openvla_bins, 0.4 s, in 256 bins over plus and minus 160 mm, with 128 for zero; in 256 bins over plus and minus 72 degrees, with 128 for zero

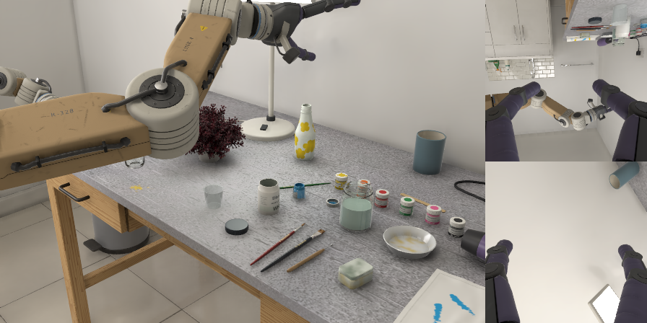R 163 -246 985, 85 -4 52, -43 52 74, 126, tips 0 -74 146, 0 74 147. L -331 -55 1155, 74 45 -50, 65 -32 69, 64, tips 0 41 146, 0 -40 147. Camera 589, -1 -91 -42

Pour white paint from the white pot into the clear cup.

73 126 163 63 109 77 255 128 128 128 128 128 128 128 128 128 128 128 128 131 128 128 128 128 128 128
